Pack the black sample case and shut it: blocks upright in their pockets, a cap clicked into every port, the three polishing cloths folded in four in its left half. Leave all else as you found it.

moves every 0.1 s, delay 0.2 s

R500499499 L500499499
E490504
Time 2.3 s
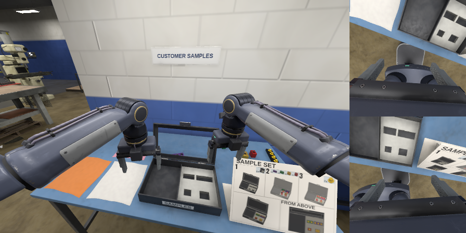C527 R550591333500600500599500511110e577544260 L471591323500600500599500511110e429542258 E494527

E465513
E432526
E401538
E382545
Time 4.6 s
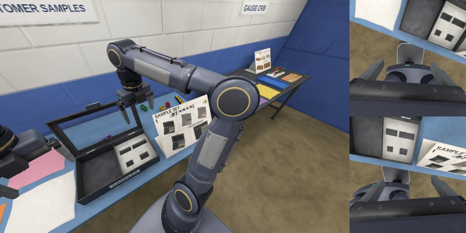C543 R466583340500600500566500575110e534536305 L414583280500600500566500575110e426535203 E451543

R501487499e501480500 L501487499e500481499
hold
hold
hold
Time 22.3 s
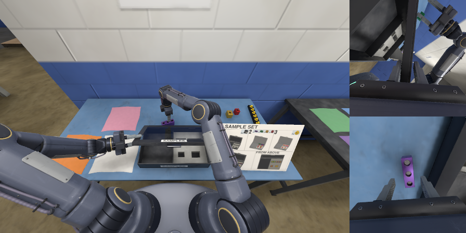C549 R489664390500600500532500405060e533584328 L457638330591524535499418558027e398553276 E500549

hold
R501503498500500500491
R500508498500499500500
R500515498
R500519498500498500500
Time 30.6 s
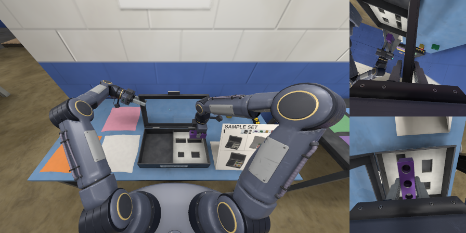C549 R536652346500600500501500400032e571545295 L457622383590541489499526596027e415573315 E500549

R500511505
R500506503
hold
hold
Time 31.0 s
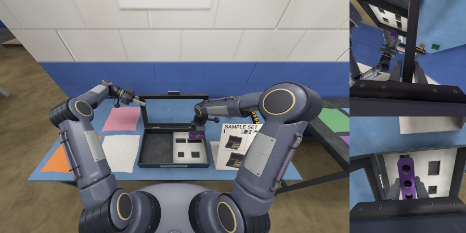C549 R536658349500600500500500400032e569548300 L457622383591541489499526596027e415573315 E500549

hold
R500500499 L500499499500500500523
R500502499
R501505500
R501507500
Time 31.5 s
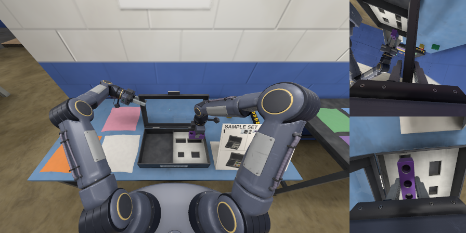C549 R536659350500600500500500400032e569548301 L456622383591541489499526596029e415573316 E500549

R501509500 L497498499
R501510500e501507508 L492495500
R501509500 L484492501
R500509500 L478489501
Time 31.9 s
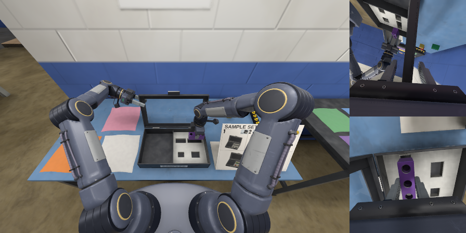C549 R536663350500600500501500400032e569550304 L455622383591541489499526596050e414574316 E500549

R500507500 L474487501
R501506499500501500500 L473487501
R501506498 L476487497502503501500
R500506499 L481489492504506502500
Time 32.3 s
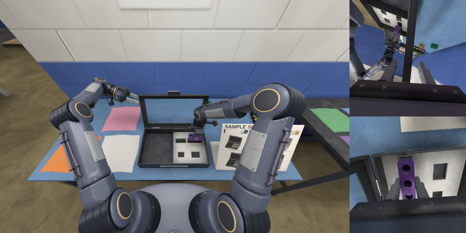C549 R536668350500600500500500400032e568552306 L444617385590541490499526596050e412578316 E500549

R500505499 L486491486506508503500
R500503499 L491493482507510505500
R501502498 L494493478509512506500
R501501499 L495494477509513506500
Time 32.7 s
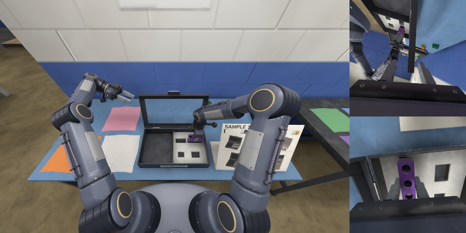C549 R536670350500600500500500400032e568554308 L437613381588545484507520598050e411577315 E500549

L495494477509514506500e500487492
L495495478509514506500e498488489
L495495478509513506500
L494494478509513507500
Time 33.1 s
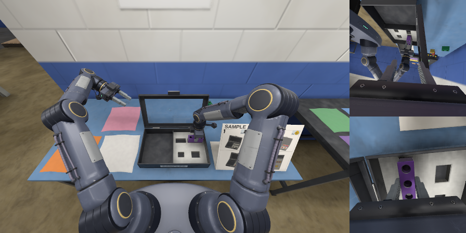C549 R536671350500600500500500400032e567554308 L435611372579556475525508596050e411570311 E500549

L494494479509513507500
L495494479509513506500
L494494479509513506500
L494494479509513506500
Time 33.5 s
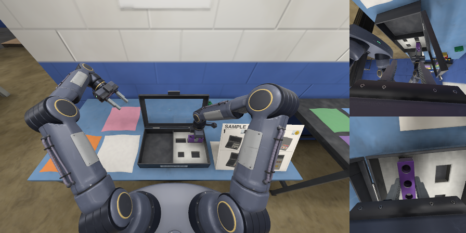C549 R536671350500600500500500400032e567554308 L432609363568567469543498590050e412562304 E500549

L494494479509513506500
L494494479509513507500
L494495479509513507500
L494495479509513506500
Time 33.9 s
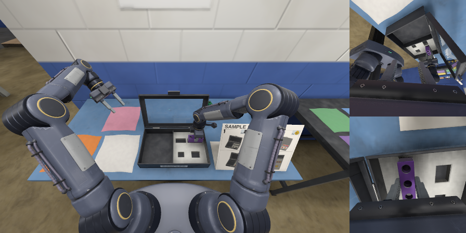C549 R536671350500600500500500400032e567554308 L429607354555577467560491579050e413553296 E500549

L495496478509513506500
L495498478509513506500
L496499477509513506500
L497500477509513506500
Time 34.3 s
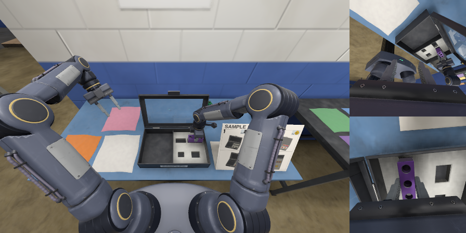C549 R536671351500600500500500400032e567554308 L426605346541586469576487564050e415546285 E500549

L497500477510513506500
L497500477509513507500
L496499478509513507500
L497499478509513506500
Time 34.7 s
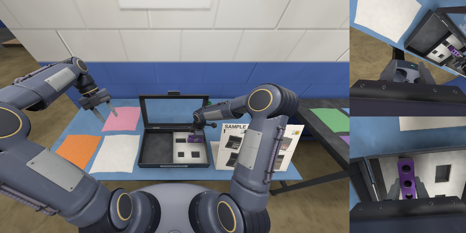C549 R536671351500600500500500400032e567554308 L424606336527593475588487546050e417540272 E500549

L497500478509513506500
L497500478509513506500
L497499478509512506500
L497499478509512506500
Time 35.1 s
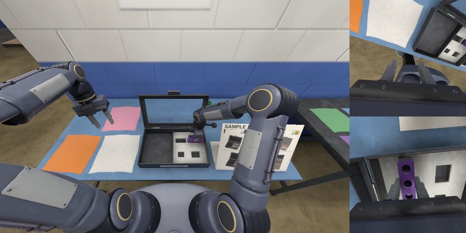C549 R536671351500600500500500400032e567554309 L422606326512598485597492524050e421536257 E500549

L497499479508512506500
L498499482507511505500
L498500486506508503500
L499500490504505502500
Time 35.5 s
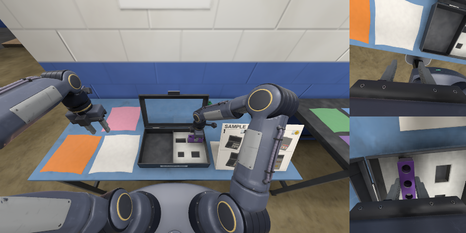C549 R536671351500600500500500400032e567554309 L421606318503600495600497507050e425534242 E500549

hold
hold
hold
hold
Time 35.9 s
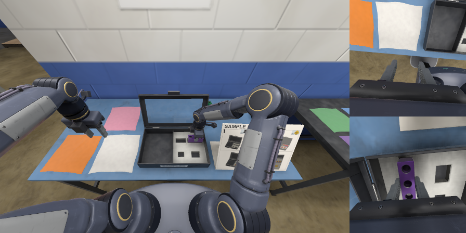C549 R536671351500600500500500400032e567554309 L421606316500600500600500501050e426535238 E500549

hold
hold
R500499499
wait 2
R500498499
hold
R500499499
R500500499
R500501499
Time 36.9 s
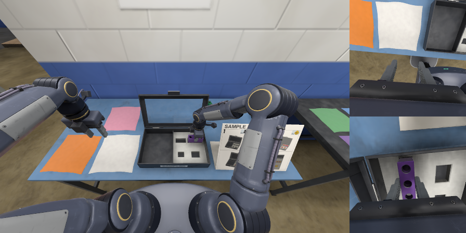C549 R536671351500600500500500400032e567554309 L421606315500600500600500501050e426535238 E500549

R500502499
R500503499
R500503499
R500503499
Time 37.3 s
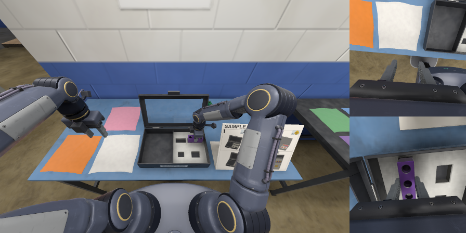C549 R536673351500600500500500400032e567555310 L421606315500600500600500501050e426535238 E500549

R500504499
R501503499
R501502499
R500502499
